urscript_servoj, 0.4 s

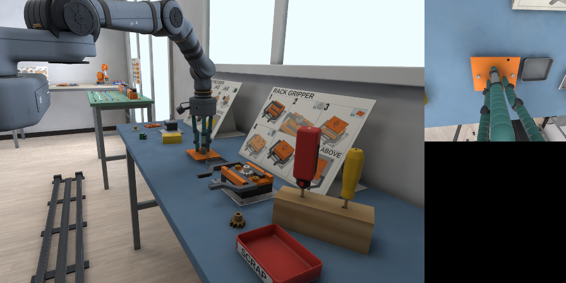R joints -14 -16 75 61 -14 52 -25, 625 282 882, 1 0 -100, 67 -74 1, 30. Torso joints 898. Base. Camera 229 -595 1199, 43 86 -29, 90 -44 2
servoj([-0.2525, -0.2807, 1.3017, 1.0562, -0.2435, 0.9037, -0.4387])
rq_move(196)
set_torso([0.898])
set_base([0.000, 0.000, 0.0000])

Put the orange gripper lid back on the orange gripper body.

servoj([-0.1579, -0.3159, 1.1351, 1.2658, -0.2281, 0.8568, -0.4861])
rq_move(213)
set_base([0.000, 0.000, -0.0001])
